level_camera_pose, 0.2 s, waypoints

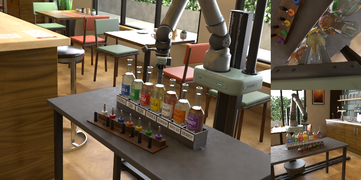R 152 508 1673, 0 100 0, 12 0 99, 27. Base. Camera 749, 2 32 95, 100 -6 0
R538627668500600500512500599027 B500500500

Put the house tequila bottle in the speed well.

R538628668500600500512500599058
